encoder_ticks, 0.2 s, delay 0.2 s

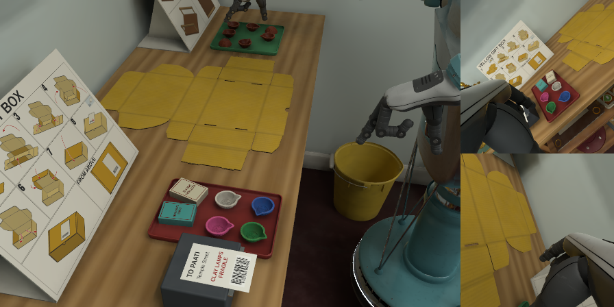R joints 95 37 -64 88 54 -78 14, 680 -219 162, 17 -25 -95, 90 44 4, 72, tips 15 -12 123, 15 105 124, 6 44 75. L joints -6 71 84 132 99 -115 25, 306 440 259, 0 0 -100, -100 0 0, 71, tips 15 12 123, 15 -104 124, 6 -44 74. Torso joints 185. Base. Camera 443 1048 700, 17 -75 -64, -98 -22 0
3130,2473,1325,3049,2661,1164,2208,72,15,-12,123,15,105,124,6,44,75,1976,2853,3000,3545,3174,737,2332,71,15,12,123,15,-104,124,6,-44,74,185,0,0,2048

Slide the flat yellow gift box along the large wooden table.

3121,2485,1356,3034,2737,1077,2190,72,15,-12,123,15,106,124,6,44,75,1975,2852,2999,3546,3173,738,2331,71,15,12,123,15,-106,124,7,-44,75,186,0,0,2048
